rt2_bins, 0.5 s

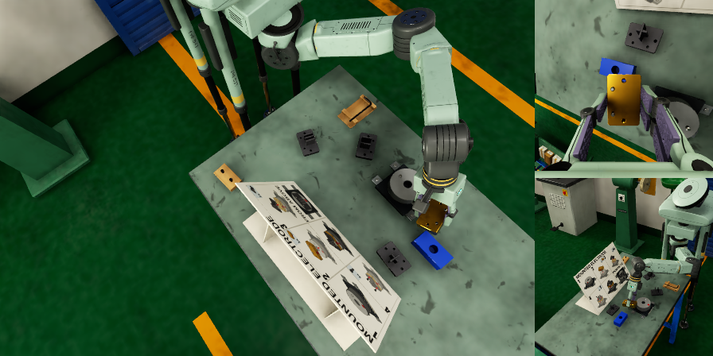R 849 -82 132, 34 -5 -94, -93 -16 -33, 50. Base. Camera 808 -444 949, -34 15 -93, 65 75 -12

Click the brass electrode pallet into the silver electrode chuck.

0 114 136 130 153 133 60 173 128 128 128
